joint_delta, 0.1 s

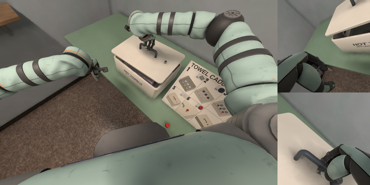R joints 88 43 -82 84 101 -120 162, 578 -187 1009, 3 3 -100, 49 -87 -1, 0, tips 12 35 103, 18 46 104, 3 46 104. L joints 68 51 -64 123 77 -108 117, 460 111 997, 0 1 -100, -100 0 0, 29, tips 13 -19 104, 18 -60 105, 3 -60 105. Torso joints 295. Base. Camera 99 -15 1404, 45 -12 -89, -22 -97 2

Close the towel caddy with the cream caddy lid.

R494498504501495498502500t505524487i498480489m501493496 L500501500501500500501499t500500500i500500500m500500500 B500500500
